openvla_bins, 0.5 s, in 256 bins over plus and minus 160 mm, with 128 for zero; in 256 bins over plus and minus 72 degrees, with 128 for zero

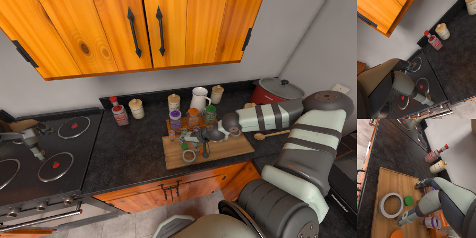R 56 140 638, 0 67 74, -86 -38 34, 81, tips 12 -11 103, 20 89 104, 6 90 105, -8 34 55. L -389 72 367, 0 68 73, 43 66 -62, 81, tips 13 10 103, 18 -89 104, 3 -89 105, -11 -90 102. Base. Camera 668, 0 -68 -73

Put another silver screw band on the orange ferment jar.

131 160 151 128 128 128 255 128 128 128 128 128 128 128 128 128 128 128 128 128 128 128 128 128 128 255 128 128 128 128 128 128 128 128 128 128 128 128 128 128 128
